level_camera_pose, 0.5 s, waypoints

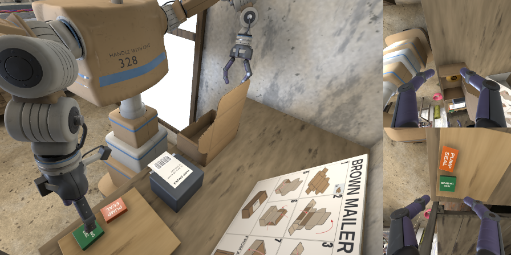R -217 402 170, -10 99 -13, 79 0 -62, 69, tips 0 -43 146, 0 42 146. L 205 341 703, -6 96 -27, 74 -14 -66, 52, tips 0 35 146, 0 -34 147. Base. Camera 1357, 4 65 76, 100 -7 0
R446601292490599487579500438069t500500500i500500500 L551585426494596473574486434052t500500500i500500500 B500500500

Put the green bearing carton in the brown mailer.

R445601291489598486577500436069i500501500 Lt500500499
